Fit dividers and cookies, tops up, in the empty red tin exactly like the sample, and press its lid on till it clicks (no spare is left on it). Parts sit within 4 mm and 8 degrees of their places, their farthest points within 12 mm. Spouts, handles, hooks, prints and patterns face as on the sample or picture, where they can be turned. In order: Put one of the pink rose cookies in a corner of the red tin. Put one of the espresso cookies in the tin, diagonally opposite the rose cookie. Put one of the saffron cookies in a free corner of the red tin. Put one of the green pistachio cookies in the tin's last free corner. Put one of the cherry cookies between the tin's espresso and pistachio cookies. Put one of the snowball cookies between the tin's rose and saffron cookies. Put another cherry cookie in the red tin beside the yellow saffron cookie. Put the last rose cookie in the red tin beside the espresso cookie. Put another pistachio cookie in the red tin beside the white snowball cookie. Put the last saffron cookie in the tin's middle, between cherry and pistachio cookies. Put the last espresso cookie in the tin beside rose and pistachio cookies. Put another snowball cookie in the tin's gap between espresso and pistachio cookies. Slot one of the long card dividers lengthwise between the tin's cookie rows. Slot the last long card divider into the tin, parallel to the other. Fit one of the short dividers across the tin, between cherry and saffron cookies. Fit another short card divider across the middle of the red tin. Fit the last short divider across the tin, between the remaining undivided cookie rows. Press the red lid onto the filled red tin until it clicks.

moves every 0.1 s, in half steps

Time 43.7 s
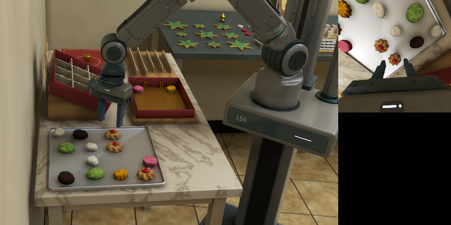C528 R474681559500600500410500543050e541566570

R508524514498496500500
R511542518500492500500
R508552514500488500497
R504546508
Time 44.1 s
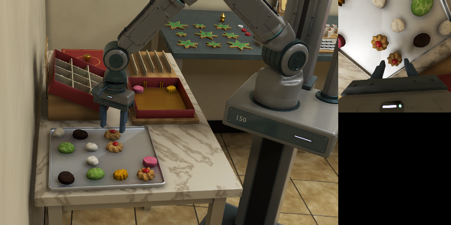C528 R476689562500600500407500538052e537568571

R502532504
R502518502500500500497
R500508500
R500502500500500502497
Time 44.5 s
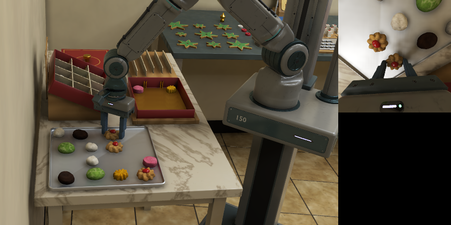C528 R476694563500600500407500537047e535570571

hold
R500500500500500500497
hold
R500496500
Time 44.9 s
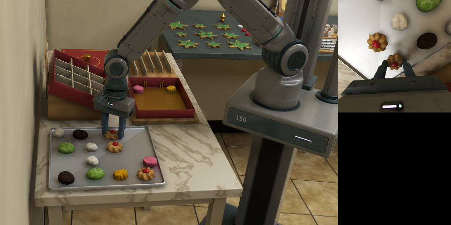C528 R476694563499600500407499537042e535570571

R500482500500500500497
R502464502
R515444516500498500500
R533436533
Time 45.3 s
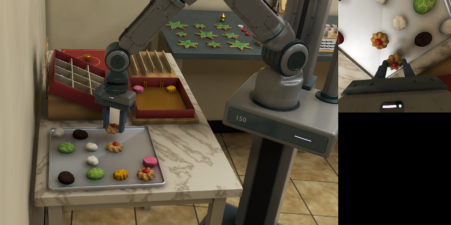C528 R477687564499600500407499536041e539566573

R554450556500496500500
R568474572500494500500
R577490578500492498500
R579496579500492498500
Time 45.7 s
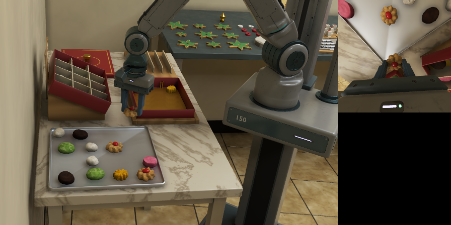C528 R491680578499600499405499533041e548555582

R579500579500492500500
R577500579500494500500
R573500576500496500500
R564500566500496498500
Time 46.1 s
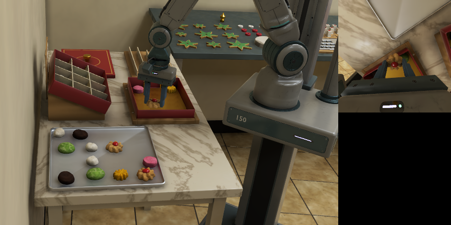C528 R507680595499600499404499528041e556548592

R548500548
R529500529
R514500514
R506500506502500500500
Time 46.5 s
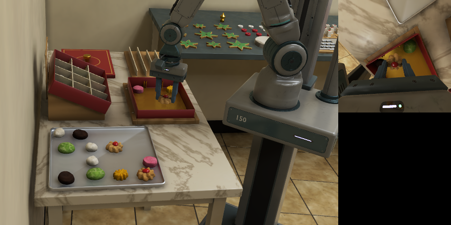C528 R514680602500600499404500527041e559546596

hold
hold
hold
hold
hold
